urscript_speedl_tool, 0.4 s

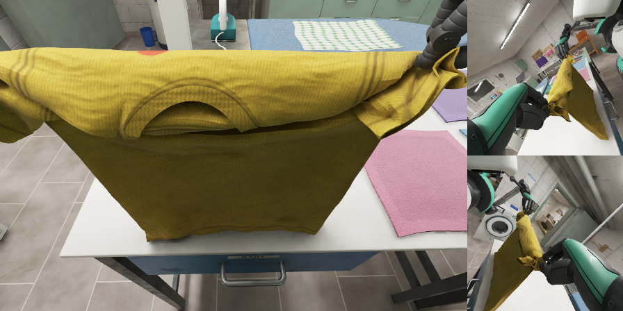R 166 82 164, -43 89 18, -81 -46 36, 0, tips 20 51 119, 22 62 127, 4 52 123, -13 51 122, -27 53 109. L -233 82 163, 43 88 20, -80 47 -36, 0, tips 18 -52 119, 20 -62 127, 3 -53 124, -13 -52 122, -27 -53 110. Base. Head 0 42. Camera 1282, 0 76 65, 100 0 0

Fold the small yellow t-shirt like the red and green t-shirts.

speedl(in_tool([-0.068, -0.016, 0.097, 0.02, -0.03, 0.05]), a=5) # right
rq_move(255) # right
set_thumb([0.000, 0.000, 0.000]) # right
set_index([0.000, 0.000, 0.000]) # right
set_middle([0.000, 0.000, 0.000]) # right
set_ring([0.000, 0.000, 0.000]) # right
set_little([0.000, 0.000, 0.000]) # right
speedl(in_tool([-0.066, 0.016, 0.098, -0.03, -0.03, -0.03]), a=5) # left
rq_move(255) # left
set_thumb([0.000, 0.000, 0.000]) # left
set_index([0.000, 0.000, 0.000]) # left
set_middle([0.000, 0.000, 0.000]) # left
set_ring([0.000, 0.000, 0.000]) # left
set_little([0.000, 0.000, 0.000]) # left
set_base([0.000, 0.000, 0.000])
set_head([0.00, 0.00])
